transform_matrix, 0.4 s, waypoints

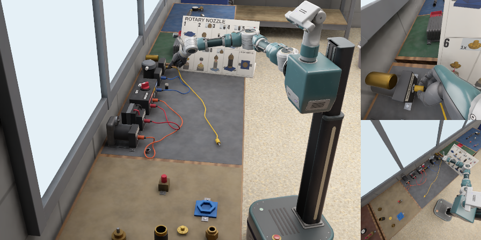R 536 -689 46, 69 -6 -72, -39 -87 -30, 1, tips 10 38 122, 15 61 125, 7 45 63, -10 43 56, -22 42 51. Base. Camera 966 1659 1128, -18 -84 -52, -98 21 0
matrix: 0.611 -0.388 0.690 0.536 -0.487 -0.871 -0.058 -0.689 0.624 -0.301 -0.721 0.046; gripper: 0.001; thumb: 0.010 0.038 0.122; index: 0.015 0.061 0.125; middle: 0.007 0.045 0.063; ring: -0.010 0.043 0.056; little: -0.022 0.042 0.051
base: 0.000 0.000 0.000

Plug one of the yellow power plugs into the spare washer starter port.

matrix: 0.601 -0.385 0.700 0.553 -0.490 -0.870 -0.058 -0.683 0.632 -0.308 -0.711 0.047; gripper: 0.000; thumb: 0.020 0.072 0.104; index: 0.023 0.022 0.104; little: -0.022 0.041 0.051
